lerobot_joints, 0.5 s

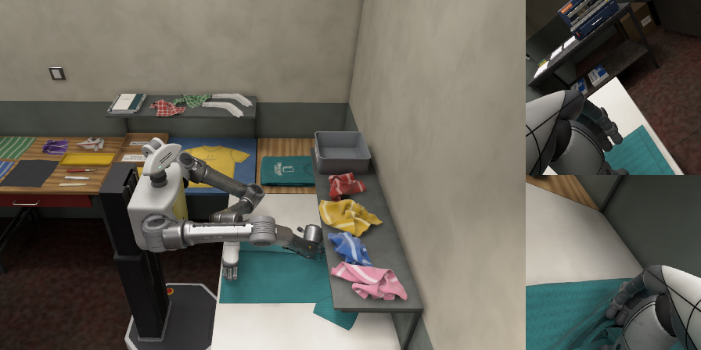R joints 97 21 -136 66 17 3 118, 778 41 32, 4 5 -100, 76 65 6, 34, tips 14 26 135, 24 76 135, 6 76 135, -11 76 131. L joints 58 16 -70 133 48 -79 28, 338 -163 103, 0 0 -100, -1 100 0, 30, tips 15 -28 134, 25 -74 135, 7 -74 135, -11 -74 132. Torso joints 664. Base. Camera 502 -1286 1485, -1 80 -61, 100 2 0
{"right_j1.pos": 97.3, "right_j2.pos": 21.2, "right_j3.pos": -135.7, "right_j4.pos": 65.6, "right_j5.pos": 17.3, "right_j6.pos": 2.8, "right_j7.pos": 117.5, "right_grip.pos": 33, "right_thumb_x.pos": 14.5, "right_thumb_y.pos": 26.0, "right_thumb_z.pos": 134.6, "right_index_x.pos": 24.4, "right_index_y.pos": 75.5, "right_index_z.pos": 134.9, "right_middle_x.pos": 6.4, "right_middle_y.pos": 76.2, "right_middle_z.pos": 135.0, "right_ring_x.pos": -11.1, "right_ring_y.pos": 76.3, "right_ring_z.pos": 131.4, "left_j1.pos": 57.7, "left_j2.pos": 15.6, "left_j3.pos": -70.2, "left_j4.pos": 132.6, "left_j5.pos": 48.3, "left_j6.pos": -78.7, "left_j7.pos": 28.1, "left_grip.pos": 29, "left_thumb_x.pos": 14.8, "left_thumb_y.pos": -27.6, "left_thumb_z.pos": 133.9, "left_index_x.pos": 24.9, "left_index_y.pos": -73.9, "left_index_z.pos": 135.2, "left_middle_x.pos": 6.6, "left_middle_y.pos": -73.6, "left_middle_z.pos": 134.9, "left_ring_x.pos": -11.2, "left_ring_y.pos": -74.4, "left_ring_z.pos": 131.6, "t1.pos": 664.3, "forward.pos": 0.0, "left.pos": 0.0, "turn_left.pos": 0.0}

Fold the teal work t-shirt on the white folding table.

{"right_j1.pos": 98.2, "right_j2.pos": 19.0, "right_j3.pos": -139.2, "right_j4.pos": 63.5, "right_j5.pos": 19.4, "right_j6.pos": 5.2, "right_j7.pos": 118.6, "right_grip.pos": 33, "right_thumb_x.pos": 14.4, "right_thumb_y.pos": 26.0, "right_thumb_z.pos": 134.6, "right_index_x.pos": 24.8, "right_index_y.pos": 76.0, "right_index_z.pos": 135.4, "right_middle_x.pos": 5.9, "right_middle_y.pos": 76.5, "right_middle_z.pos": 135.6, "right_ring_x.pos": -11.1, "right_ring_y.pos": 76.3, "right_ring_z.pos": 131.6, "left_j1.pos": 57.6, "left_j2.pos": 15.6, "left_j3.pos": -70.2, "left_j4.pos": 132.7, "left_j5.pos": 48.3, "left_j6.pos": -78.7, "left_j7.pos": 28.1, "left_grip.pos": 29, "left_thumb_x.pos": 15.1, "left_thumb_y.pos": -27.2, "left_thumb_z.pos": 133.9, "left_index_x.pos": 24.9, "left_index_y.pos": -74.0, "left_index_z.pos": 135.2, "left_middle_x.pos": 6.1, "left_middle_y.pos": -74.2, "left_middle_z.pos": 134.9, "left_ring_x.pos": -11.2, "left_ring_y.pos": -74.3, "left_ring_z.pos": 131.7, "t1.pos": 664.3, "forward.pos": 0.0, "left.pos": -0.1, "turn_left.pos": 0.0}
